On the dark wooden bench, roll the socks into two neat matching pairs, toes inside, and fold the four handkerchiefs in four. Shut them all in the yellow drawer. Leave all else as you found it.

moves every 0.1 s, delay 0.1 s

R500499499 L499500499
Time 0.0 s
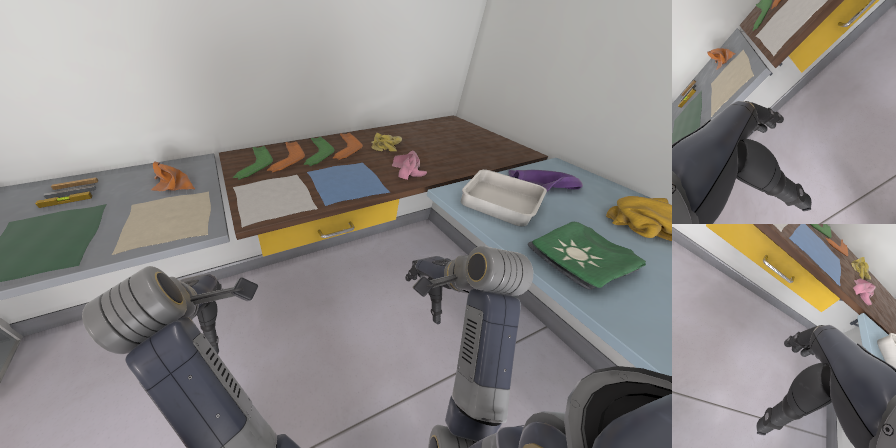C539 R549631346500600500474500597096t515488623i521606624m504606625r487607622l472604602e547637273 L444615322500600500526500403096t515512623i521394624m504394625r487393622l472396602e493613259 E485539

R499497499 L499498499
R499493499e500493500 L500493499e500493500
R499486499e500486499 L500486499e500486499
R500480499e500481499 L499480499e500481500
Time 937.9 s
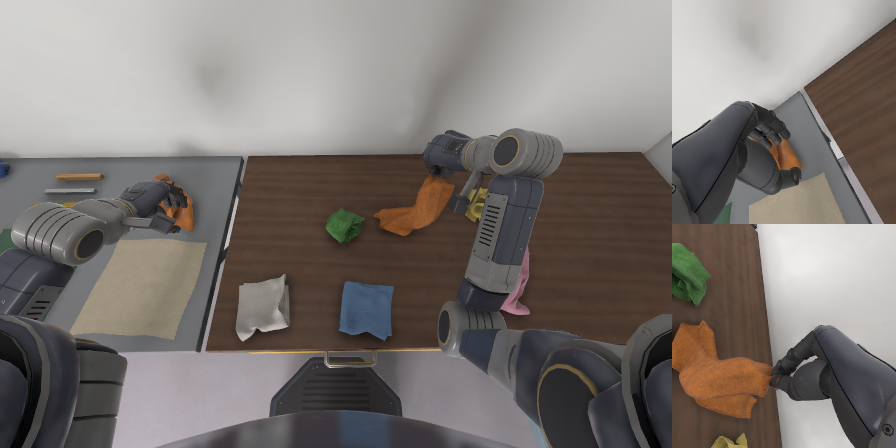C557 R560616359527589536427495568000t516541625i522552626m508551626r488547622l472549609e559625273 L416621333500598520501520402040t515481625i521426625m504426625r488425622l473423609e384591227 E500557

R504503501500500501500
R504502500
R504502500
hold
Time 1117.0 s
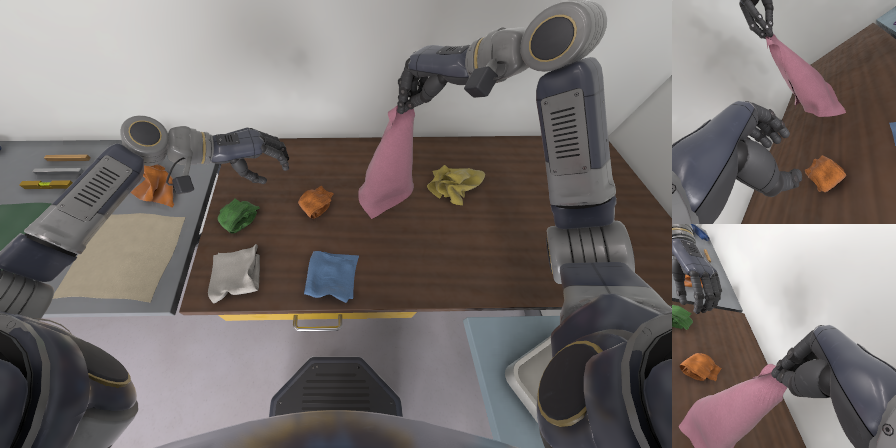C558 R532580367479596520430471565000t514550623i522550625m503552627r487547622l473549609e593593297 L464615357540590517416544467045t515483624i521423625m504423625r488423622l472421609e388591274 E500557

R491503509 L496499499
R491503508 L497499498
R492503508 L498499498
R493503508 L498499499
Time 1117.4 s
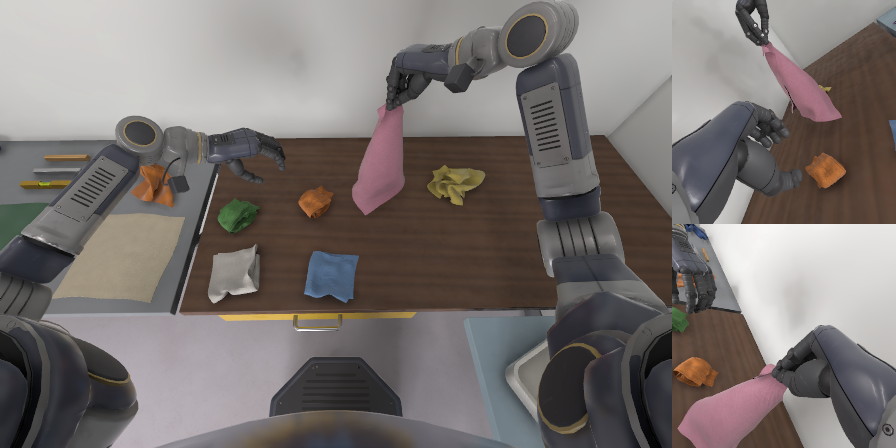C558 R528582372479596520430471565000t514550623i522550625m503552627r487547622l473549609e591592299 L463615357540590517417544466045t515483624i521423625m504423625r488423622l472421609e387591273 E500557

R494503507 L498499499
R494504507 L498499499
R494504507
R495504506 L499500499
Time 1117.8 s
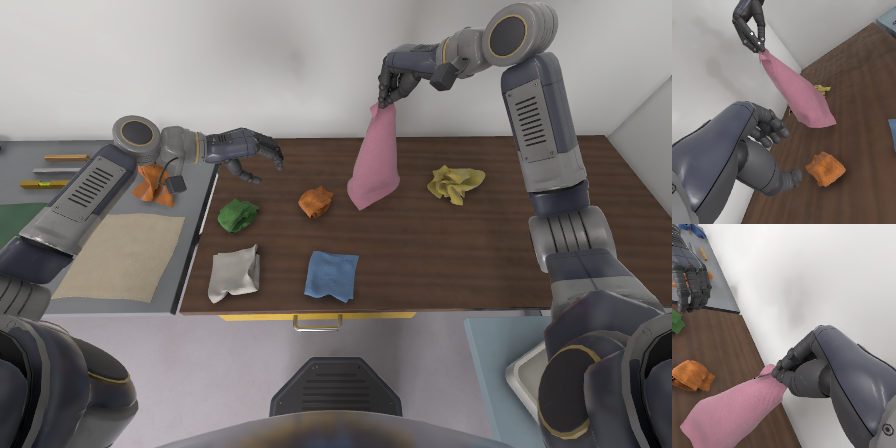C558 R525584375479596520430471565000t514550623i522550625m503552627r487547622l473549609e588592301 L462615357540590517417544467045t515483624i521423625m504423625r488423622l472421609e387591273 E500557

R497502503
hold
L500499498
hold
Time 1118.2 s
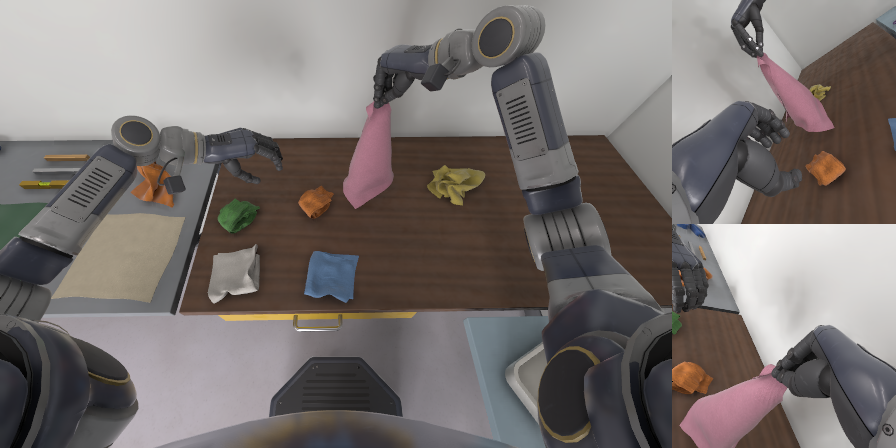C558 R524585377479596520430471565000t514550623i522550625m503552627r487547622l473549609e588592301 L461615357540590517417544467045t515483624i521423625m504423625r488423622l472421609e387591273 E500557

hold
hold
hold
hold
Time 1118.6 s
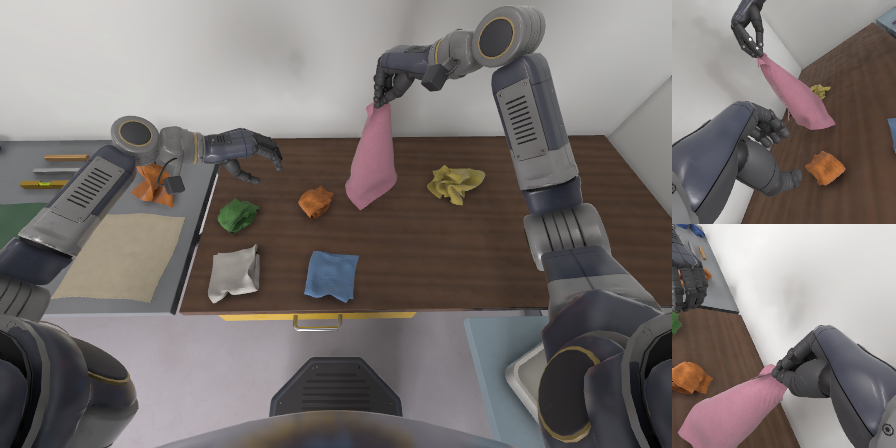C558 R524585377479596520430470565000t514550623i522550625m503552627r487547622l473549609e588592301 L461615357540590517417544467045t515483624i521423625m504423625r488423622l472421609e387591273 E500557

hold
R502499498 L502499499
hold
hold
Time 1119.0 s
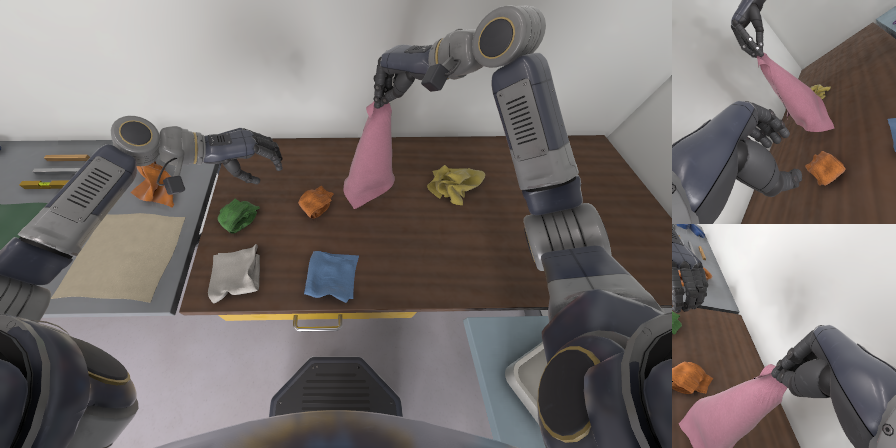C558 R524585377479596520430470565000t514550623i522550625m503552627r487547622l473549609e588592301 L461615357540590517417544466045t515483624i521423625m504423625r488423622l472421609e387591273 E500557

hold
hold
hold
hold
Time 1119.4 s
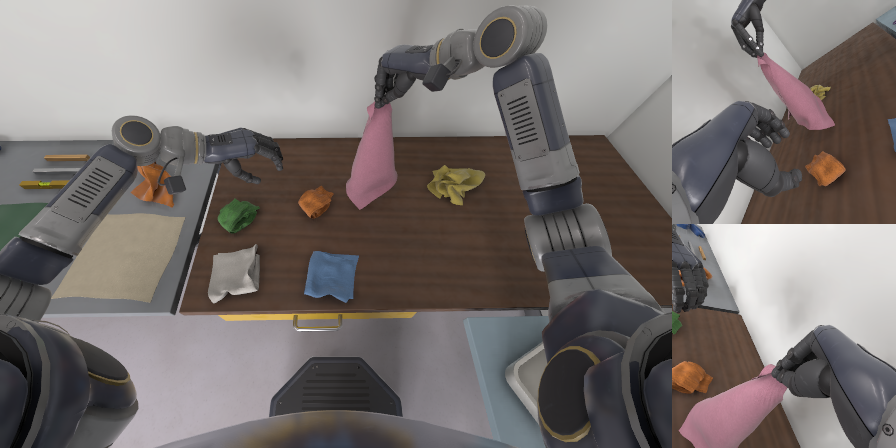C558 R524585377479596520430470565000t514550623i522550625m503552627r487547622l473549609e588592301 L462615357540590517417544467045t515483624i521423625m504423625r488423622l472421609e387591273 E500557

hold
hold
hold
hold
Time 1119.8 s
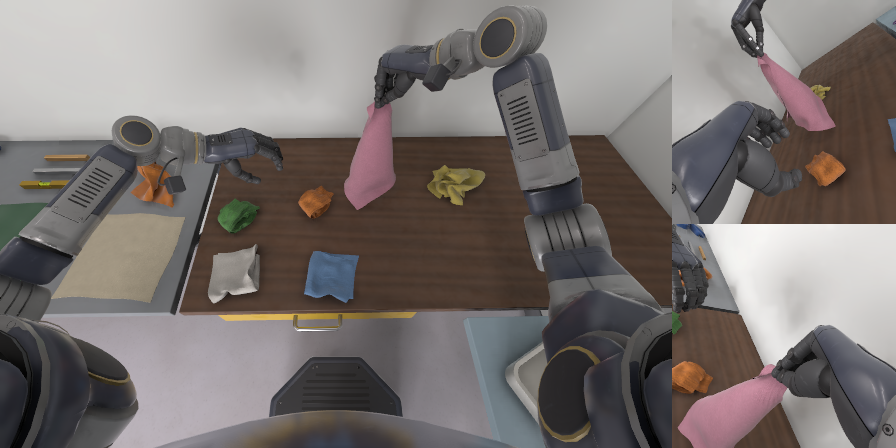C558 R524585377479596520430470565000t514550623i522550625m503552627r487547622l473549609e588592301 L462615357540590517416544467045t515483624i521423625m504423625r488423622l472421609e387591273 E500557

hold
hold
hold
hold
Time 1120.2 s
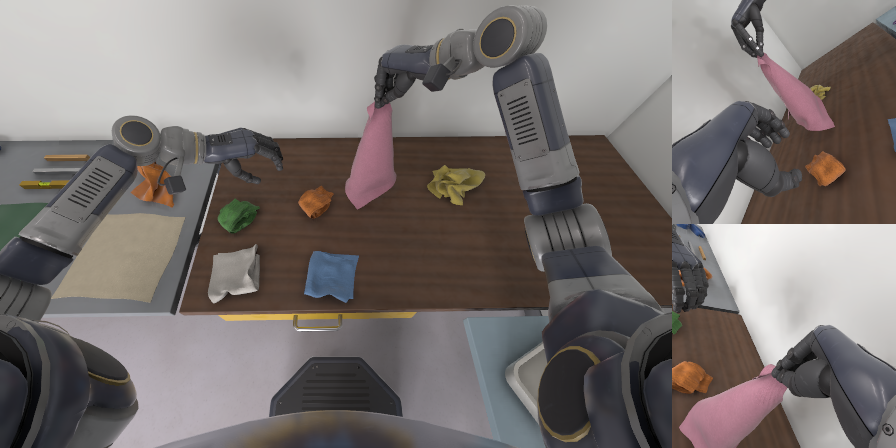C558 R524585377479596520430470565000t514550623i522550625m503552627r487547622l473549609e588592301 L462615357540590517417544467045t515483624i521423625m504423625r488423622l472421609e387591273 E500557

R502501498
R503504497 L501499499
R503505496
R504504495 L502499499
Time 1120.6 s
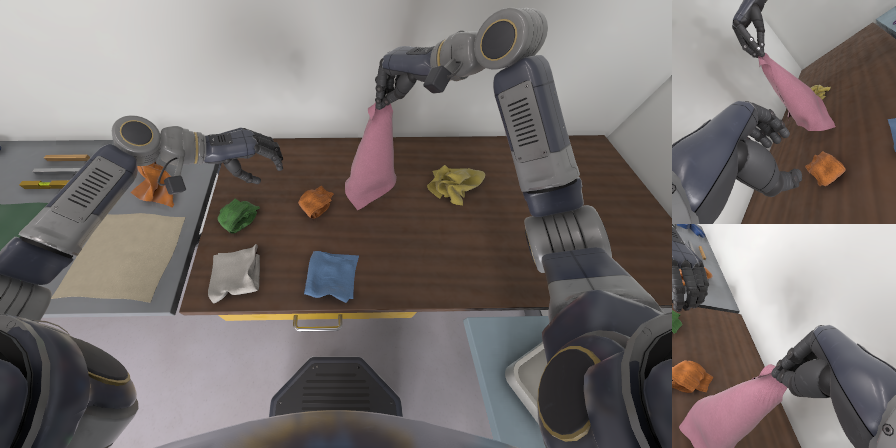C558 R525586376479596520430470566000t514550623i522550625m503552627r487547622l473549609e588594300 L462615357540590517417544466045t515483624i521423625m504423625r488423622l472421609e387591273 E500557

R504504495 L502499499499500500500
R504504496
R504505496 L502500499
R504505495
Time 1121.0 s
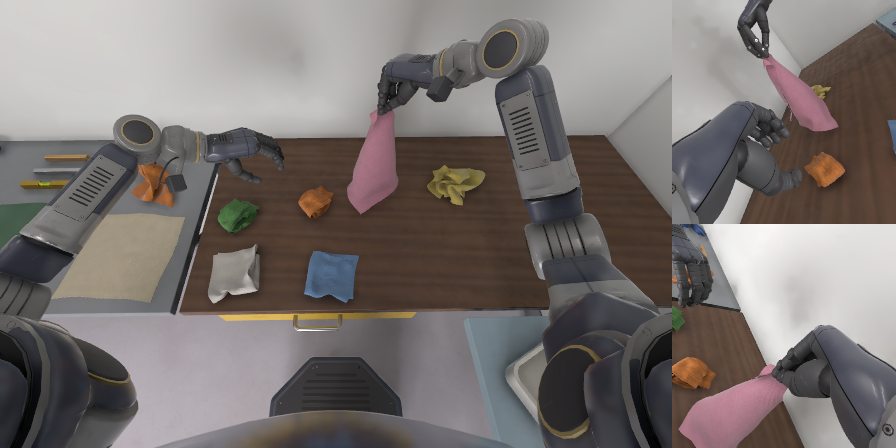C558 R526588375479596520430470565000t514550623i522550625m503552627r487547622l473549609e589596298 L462615357540590516417543466045t515483624i521423625m504423625r488423622l472421609e387591274 E500557

R504505494 L502499498
R505504494e504503495 L502499498
R505505494e505503494 L502499499
R505505494 L503500499
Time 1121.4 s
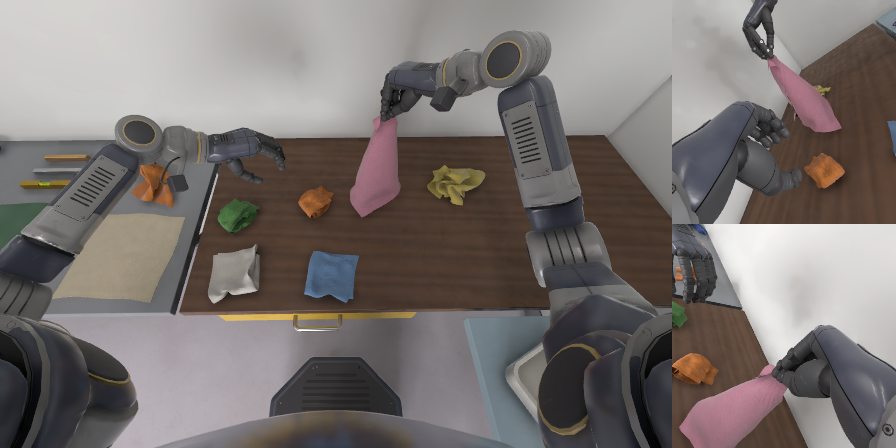C558 R528591373479596521430470565000t514550623i522550625m503552627r487547622l473549609e591598295 L463615357540590516417543466045t515483624i521423625m504423625r488423622l472421609e388591274 E500557

R506505494 L503500499
R506505494500501500500 L503499499
R506505492 L503499499
R507505491 L503499499
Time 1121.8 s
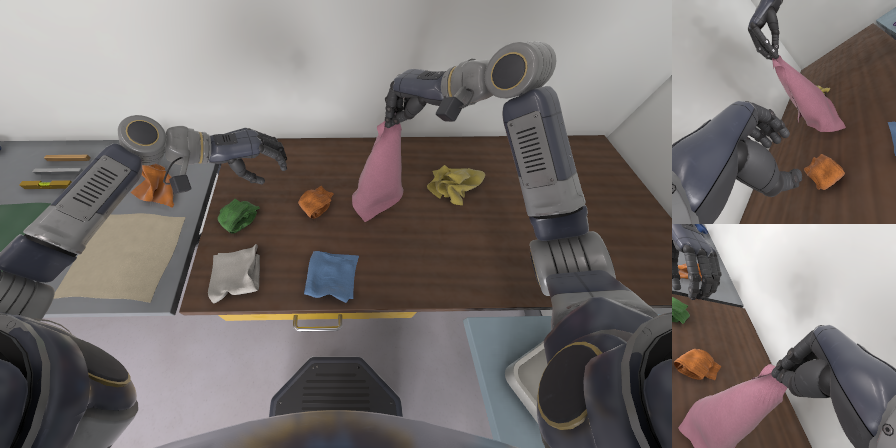C558 R530593371479595521431470566000t514550623i522550625m503552627r487547622l473549609e592601292 L464615357540590516417543466045t515483624i521423625m504423625r488423622l472421609e388591274 E500557

R508505491 L503500499
R507504491 L504501499
R508504490 L505501499
R508505489 L505501499e500497504
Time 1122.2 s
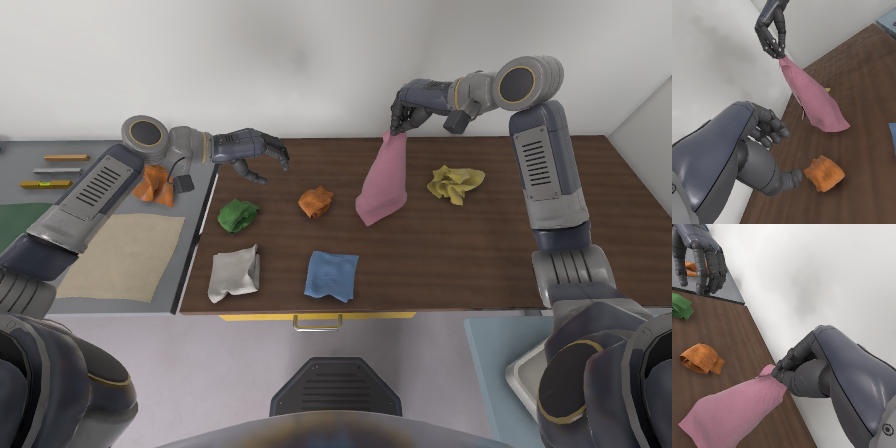C558 R534596367479595521431470566000t514550623i522550625m503552627r487547622l473549609e593604288 L466616357540590516416543466045t515483624i521423625m504423625r488423622l472421609e388591275 E500557

R509505489 L505501499
R510505488 L506501499
R510504488 L507502499
R510504487 L506502499
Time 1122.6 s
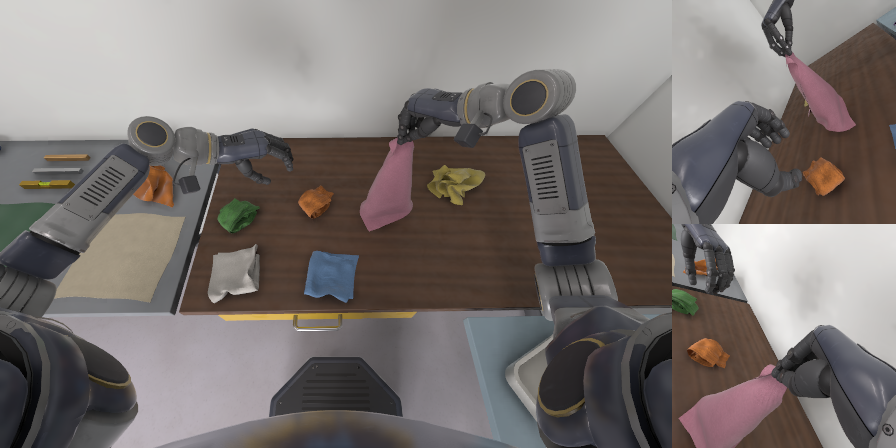C558 R538598362479595521431470566000t514550623i522550625m503552627r487547622l473549609e594607283 L468616358540590516416543466045t515483624i521423625m504423625r488423622l472421609e389591276 E500557

R510505487499500500500 L506502499
R510506487 L507501498
R510507487 L507501499
R510507487 L506501499
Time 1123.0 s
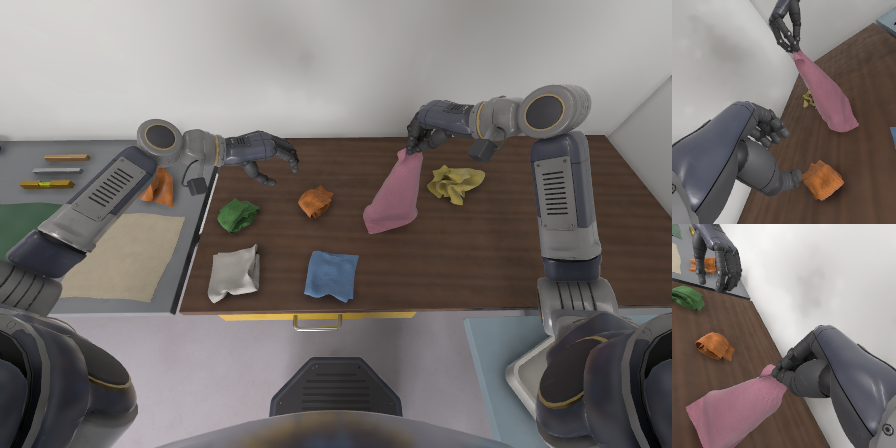C558 R542600357479596520431471566000t514550623i522550625m503552627r487547622l473549609e594611277 L471617357540590516417543466045t515483624i521423625m504423625r488423622l472421609e389591277 E500557

R510507487 L506502499
R510507487 L507501499
R510508487 L507501499
R510509487 L507501499
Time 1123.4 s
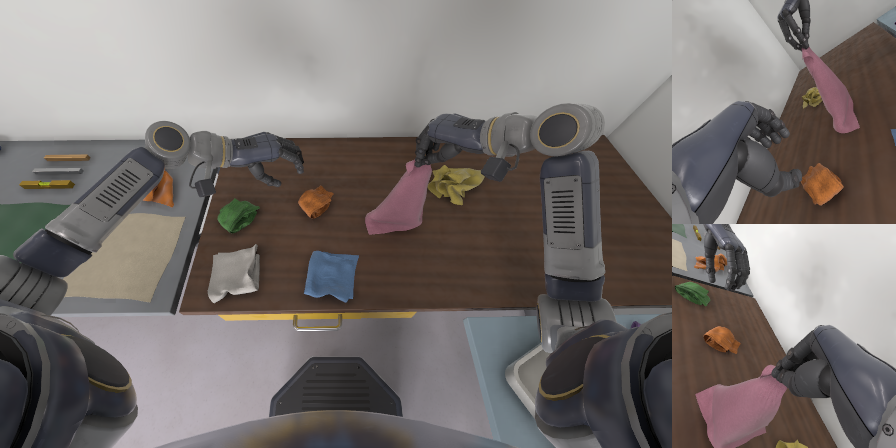C558 R546604352478596520431471566000t514550623i522550625m503552627r487547622l473549609e594615271 L474618358540590516416543466045t515483624i521423625m504423625r488423622l472421609e390592278 E500557

R510509487 L507501499
R510509487 L507501499
R509509487 L507501499
R509509487e497506485 L507501498
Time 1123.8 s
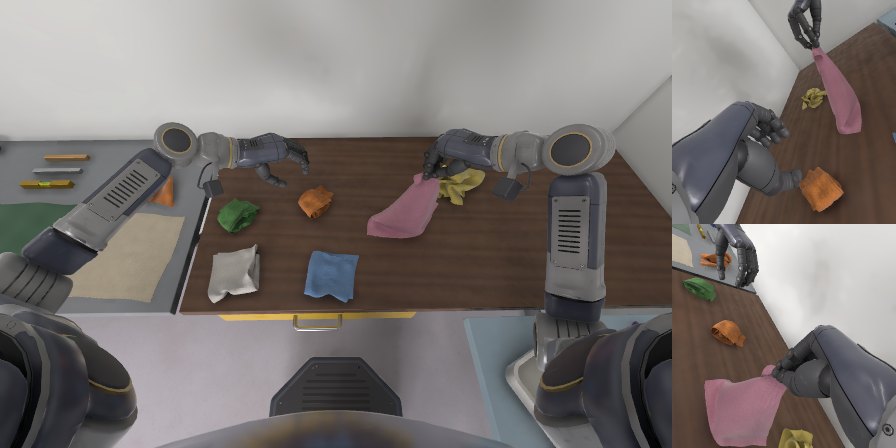C558 R551608347478596520431471566000t514550623i522550625m503552627r487547622l473549609e591619264 L476619358540590516417543466045t515483624i521423625m504423625r488423622l472421609e391592279 E500557

R509509487e497506485 L506501498
R509509487 L506501499
R509509488 L507501499e502498505
R509509489 L507501499e502497505
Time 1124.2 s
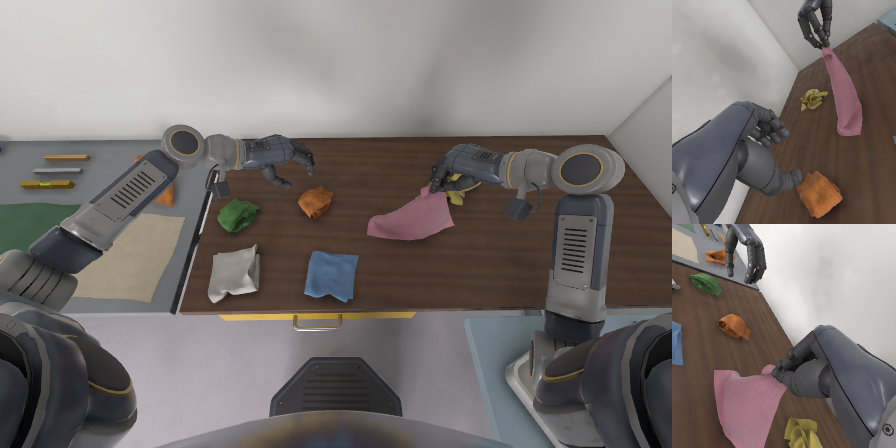C558 R555613341479596520431471566000t514550623i522550625m503552627r487547622l473549609e589622258 L479620358540590516417543466045t515483624i521423625m504423625r488423622l472421609e392592281 E500557

R508509489 L507501499e503499505
R508509488 L507501499e503500505
R508508489 L506501499
R507508490 L506501499
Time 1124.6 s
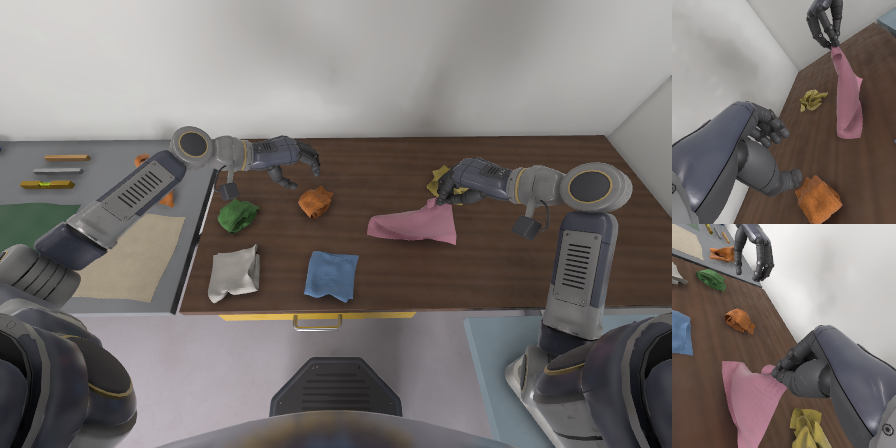C558 R558617337478596520431471566000t514550623i522550625m503552627r487547622l473549609e585625253 L483620358540590516416543466045t515483624i521423625m504423625r488423622l472421609e393592282 E500557

R507508490 L507501499
R507507490 L507501499
R506507491 L506500499
R506507491 L505500499
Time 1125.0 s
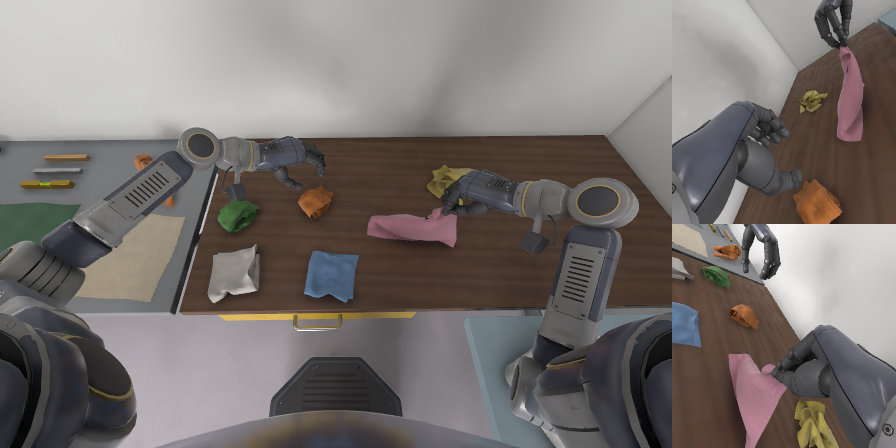C558 R561620333478596520431470566000t514550623i522550625m503552627r487547622l473549609e581627249 L485621358540590516416543466045t515483624i521423625m504423625r488423622l472421609e394592284 E500557

R506507491 L505501499
R506507492 L506501499
R505507492 L506500499
R505506493 L505500499
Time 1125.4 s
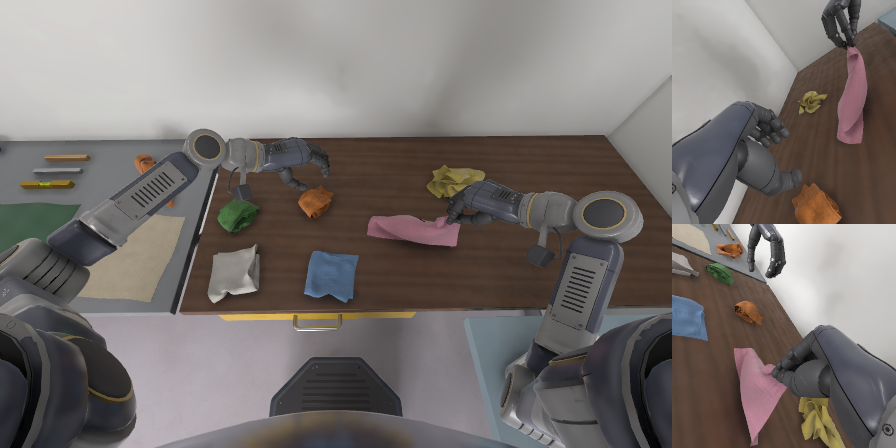C558 R564624330478596520431471566000t514550623i522550625m503552627r487547622l473549609e577629246 L488622358540590516416543466045t515483624i521423625m504423625r488423622l472421609e395592285 E500557

R505505493 L504500499
R504505493 L504500499
R504505494 L504500499
R504505494 L504501499
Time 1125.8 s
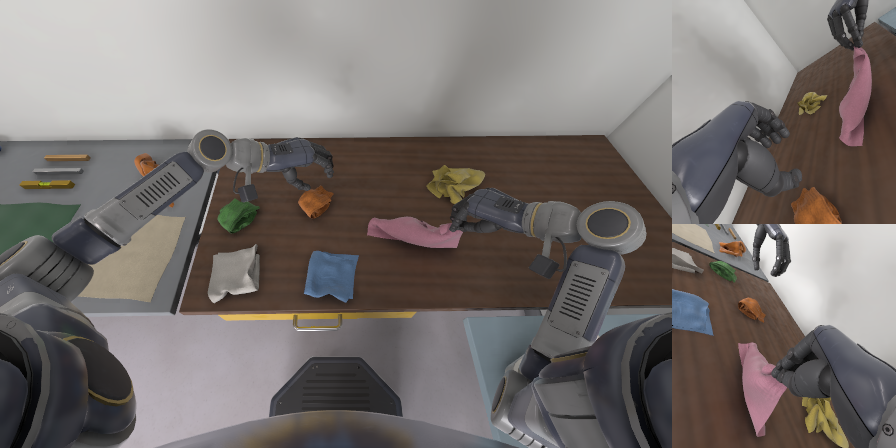C558 R566626327478596520431471566000t514550623i522550625m503552627r487547622l473549609e574630245 L490622358540590516417543466045t515483624i521423625m504423625r488423622l472421609e396592286 E500557

R504505494 L504500499
R504505494 L504500499
R503504495 L504500499
R503503495 L503500499
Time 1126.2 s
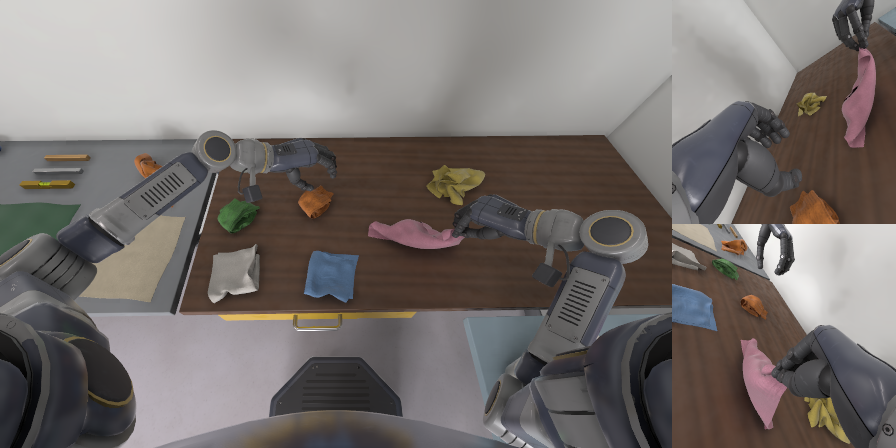C558 R568629325478596520431471566000t514550623i522550625m503552627r487547622l473549609e572630243 L492622358540590516416543466045t515483624i521423625m504423625r488423622l472421609e396592287 E500557

R503504495 L503500499
R503504495 L503500499e501497504
R503504495 L503500499
R502503496 L503500499
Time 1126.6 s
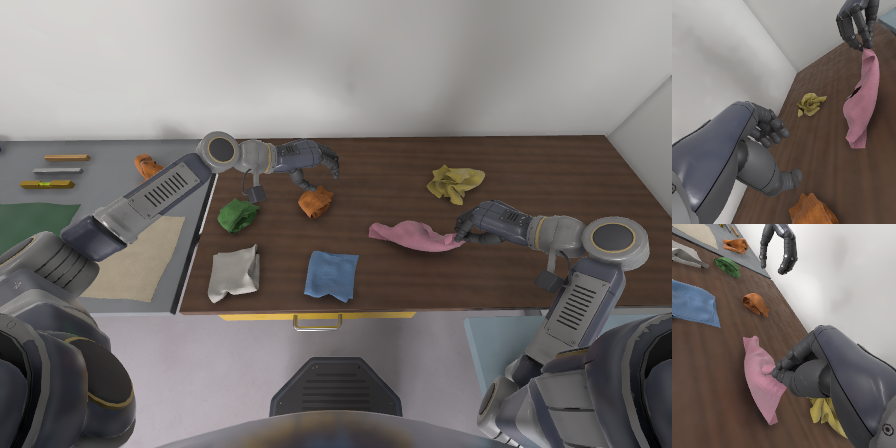C558 R569631323478596520431471566000t514550623i522550625m503552627r487547622l473549609e570631243 L493622358540590516416543466045t515483624i521423625m504423625r488423622l472421609e397592288 E500557

R501501497
hold
R500500499 L500499499
hold
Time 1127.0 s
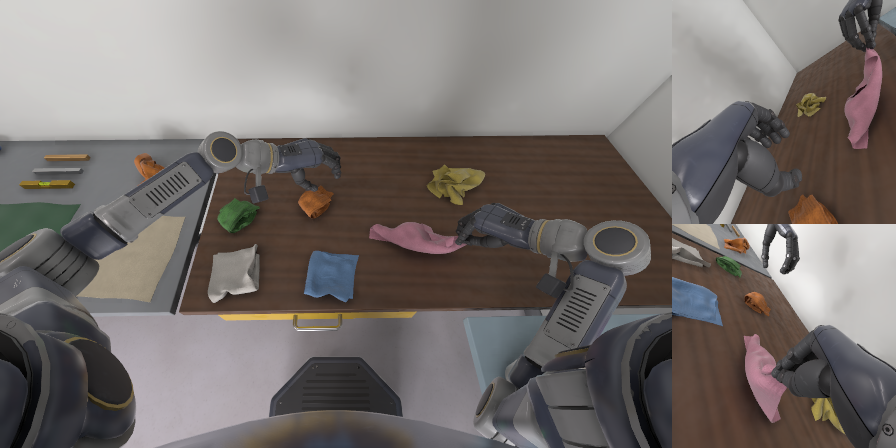C558 R569631323479596520431471566000t514550623i522550625m503552627r487547622l473549609e569631242 L494622358540590516417543466045t515483624i521423625m504423625r488423622l472421609e397592288 E500557

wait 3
R501498502 L501500497500501500500t500495500i500504500m500504500r500504500l500505500
R503496504 L501501496500501501500t500494500i500505500m500505500r500505500l500506500
R503496505 L502501496500501501500i500505500m500505500r500505500l500506500
R503496506 L502501496500502501500t500496500i500505500m500505500r500505500l500504500
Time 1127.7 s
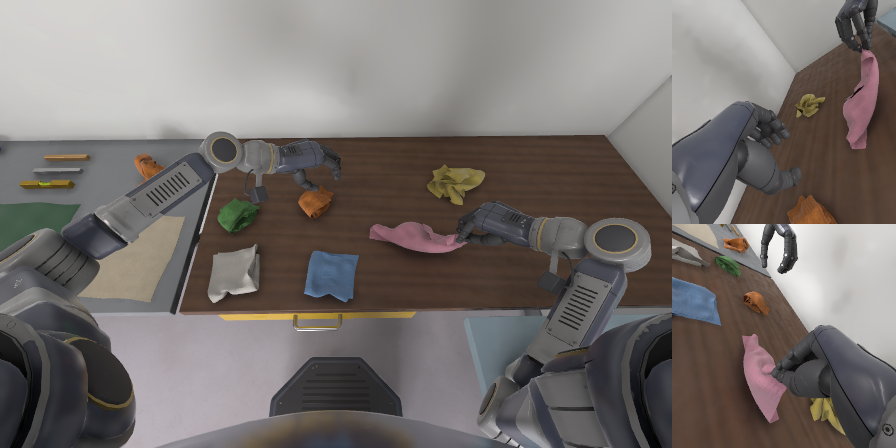C558 R570630324479596520431471566000t514550623i522550625m503552627r487547622l473549609e572630243 L494623357540590516416543467036t515479624i521427625m504427625r488427622l472426609e397591288 E500557

R503496507500500499500 L502502495499502501500i500501500m500501500
R504495508 L502502495499501502500t501485497i500507499m500504499
R504495508500500499500 L503502494500502502500t500497500i500502500m500502500
R504495509 L504502494500502502500t501487496i500508498m500506498
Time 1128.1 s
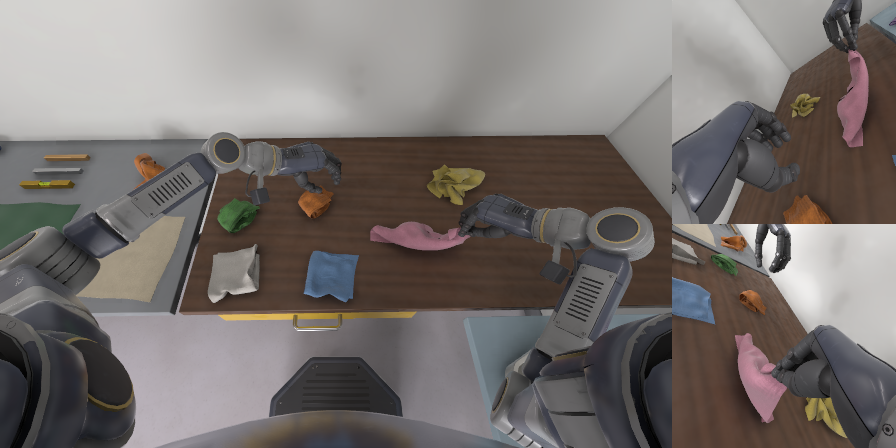C558 R572629328479596519431472566000t514550623i522550625m503552627r487547622l473549609e578629245 L495624355538591514414540469022t515469623i521433625m504432625r488431622l472429609e397591289 E500557

R504494511500500499500 L504503493499502502500t499506501i500498500m500499500
R504494513499500499500e520491508 L504503493499502502500
R503494514499500499500 L505504493499503502500i500496501
R503494515 L505504493500503503500
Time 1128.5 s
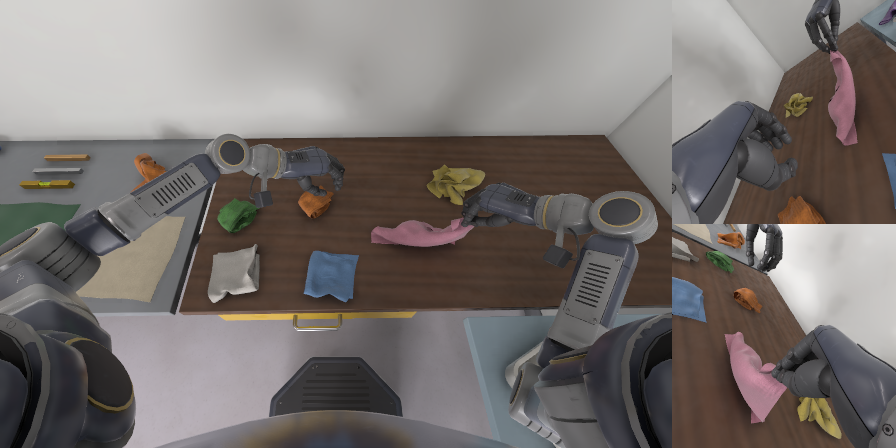C558 R574626333481596518430474567000t514550623i522550625m503552627r487547622l473549609e585625249 L497626353536593511412537471026t515473624i521432625m504432625r488431622l472429609e398590290 E500557

R501495515500500499500 L505504493500503503500
R500496516 L506504492499503503500
R500496517500500499500 L507505492499504503500
R499496518499500499500 L507505493499505503500
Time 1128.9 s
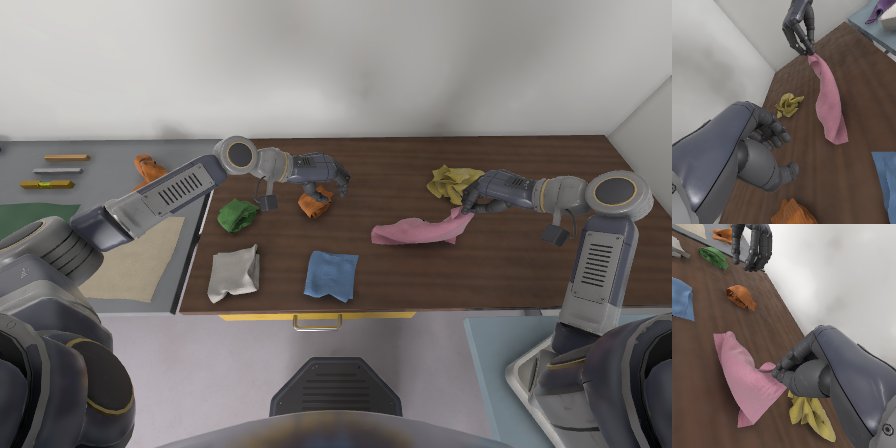C558 R574625341482597517430475566000t514550623i522550625m503552627r487547622l473549609e591622255 L499628350532594509409533475028t514474624i521432625m504431625r488431622l472429609e399589293 E500557

R499497517 L507505493500504503500e506495508
R499497517500501499500 L507504493500504503500e505494508
R499496517 L507504494500504503500
R498497516500500499500 L507505494499504503500
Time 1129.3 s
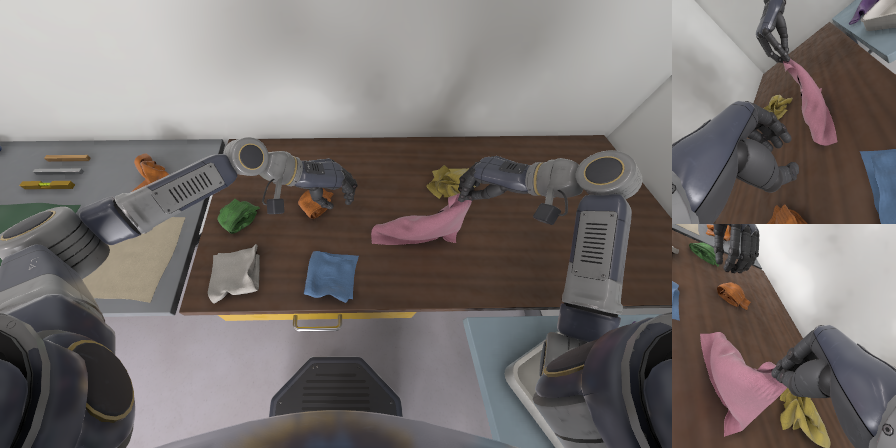C558 R574624349483597516430477567000t514550623i522550625m503552627r487547622l473549609e594618261 L502631347528596506406528481028t514474624i521432625m504431625r488431622l472429609e402587296 E500557

R498497515 L506504494499504503500
R498498514500500499500 L506504495500504502500
R497498513500500499500 L506503496500503502500
R497498512 L505503496499503502500
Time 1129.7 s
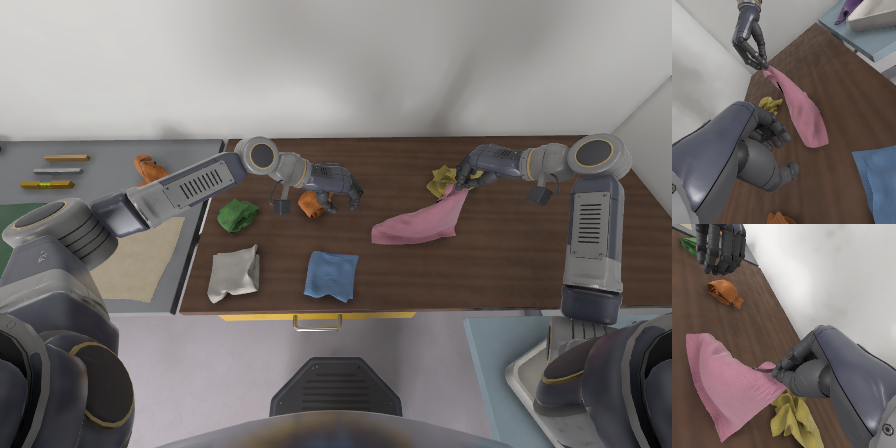C558 R573623356484598515429478567000t514550622i522550625m503552627r487547622l473549609e596615266 L505633345524597504404525487028t514474624i521432625m504431625r488431622l472429609e405586299 E500557

R497499510500500499500 L505503496500502502500
R497499509 L504502496500502502500
R497499508 L504502496500502501500
R498499507500500500500 L503502497500502501500
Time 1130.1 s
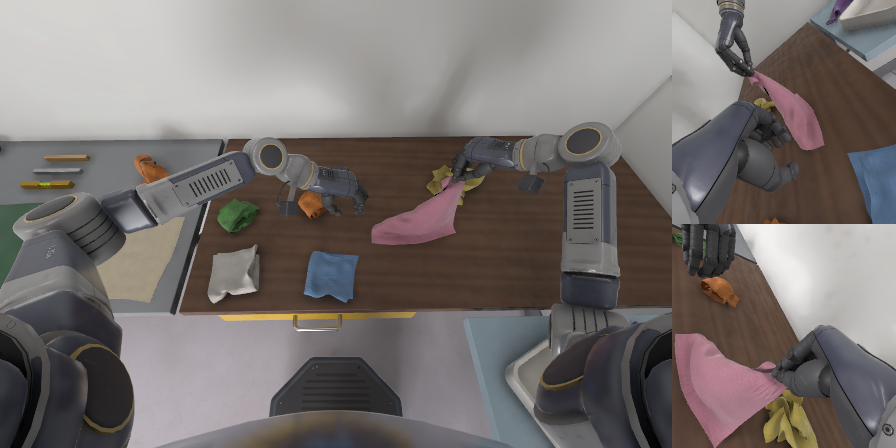C558 R572623361485598515429479567000t514550622i522550625m503552627r487547622l473549609e597613270 L507634344521598502403521490028t514474624i521432625m504431625r488431622l472429609e407586300 E500557

R497499506 L503501497500502501500
R497498505 L503501498500501501500
R498499503
hold
